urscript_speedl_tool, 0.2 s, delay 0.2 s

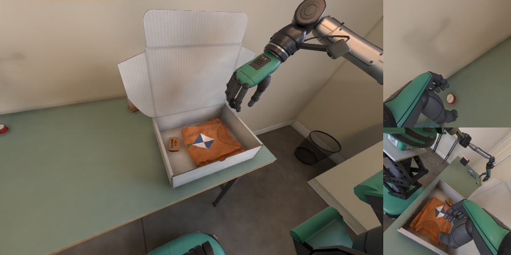R 177 242 328, 9 100 3, -92 9 -37, 32, tips 15 23 124, 21 70 125, 4 70 125, -13 71 122, -28 72 109. L -610 326 314, 1 100 -1, 43 -1 -90, 58, tips 15 -10 124, 21 -83 125, 4 -83 126, -13 -84 122, -28 -86 110. Base. Head -22 36. Camera 423, 6 73 68, 100 -8 0

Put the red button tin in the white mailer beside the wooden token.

speedl(in_tool([0.000, 0.000, 0.000, 0.00, 0.00, 0.00]), a=5) # right
rq_move(171) # right
set_thumb([0.000, 0.000, 0.000]) # right
set_index([0.000, 0.000, 0.000]) # right
set_middle([0.000, 0.000, 0.000]) # right
set_ring([0.000, 0.000, 0.000]) # right
set_little([0.000, 0.000, 0.000]) # right
speedl(in_tool([-0.055, -0.058, 0.073, 0.01, -0.03, -0.02]), a=5) # left
rq_move(101) # left
set_thumb([0.000, 0.000, 0.000]) # left
set_index([0.000, 0.000, 0.000]) # left
set_middle([0.000, 0.000, 0.000]) # left
set_ring([0.000, 0.000, 0.000]) # left
set_little([0.000, 0.000, 0.000]) # left
set_base([0.000, 0.000, 0.00])
set_head([0.00, 0.00])
